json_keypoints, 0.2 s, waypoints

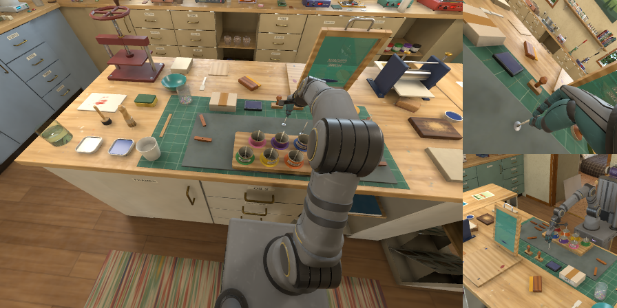R 601 -16 78, 0 0 -100, 100 1 0, 0, tips 13 32 105, 14 47 106, 6 37 61. Base. Head 6 54. Camera 12 166 572, 58 6 -81, 10 -99 0
{"arm": {"points": [601.3, -16.6, 197.8, 591.4, -16.4, 77.8, 611.4, -16.3, 77.8], "thumb": [12.6, 32.4, 104.8], "index": [13.8, 46.6, 105.8], "middle": [5.7, 36.9, 61.2]}, "base": [0.0, 0.0, 0.000], "head": [0.102, 0.950]}

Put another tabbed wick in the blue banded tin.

{"arm": {"points": [600.7, -16.1, 197.9, 588.0, -16.5, 77.8, 614.8, -16.4, 78.0], "thumb": [12.5, 25.1, 104.7], "index": [12.8, 53.6, 105.7], "middle": [5.4, 37.0, 61.6]}, "base": [0.2, -0.7, 0.001], "head": [0.088, 0.949]}
